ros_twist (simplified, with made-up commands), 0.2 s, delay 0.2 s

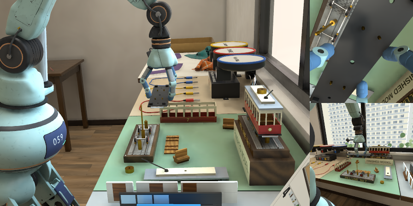R 441 46 176, 1 0 -100, 99 14 1, 69, tips 0 -49 146, 34 20 146, -33 20 146. Base. Camera 654 -997 478, -22 93 -30, 98 21 -6

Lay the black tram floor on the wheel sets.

twist: {linear: {x: -0.091, y: -0.013, z: -0.027}, angular: {x: 0.01, y: 0.00, z: -0.02}}
gripper: {position: 0.053}
thumb: {thumb_x: 0.000, thumb_y: 0.000, thumb_z: 0.000}
index: {index_x: 0.000, index_y: 0.000, index_z: 0.000}
middle: {middle_x: 0.000, middle_y: 0.000, middle_z: 0.000}
cmd_vel: {linear: {x: 0.000, y: 0.000}, angular: {z: 0.00}}
